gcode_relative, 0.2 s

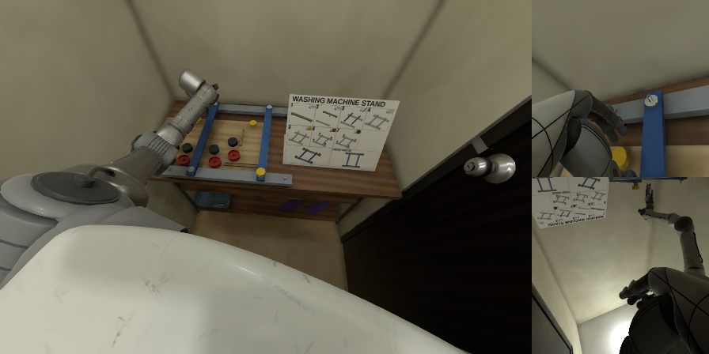R 81 -290 192, 45 -35 82, 51 85 9, 104, tips 9 -10 133, 25 112 135, 7 113 135, -11 113 131. L 716 610 99, -1 -1 -100, -66 -76 1, 46, tips 14 -20 134, 26 -82 136, 7 -82 135, -10 -43 71. Base. Camera 115 28 718, 49 20 -85, 38 -93 0

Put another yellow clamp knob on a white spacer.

T2 G91 G1 X-3.7 Y31.2 Z-13.3 A0.0 B-0.2 C6.1 S45.7
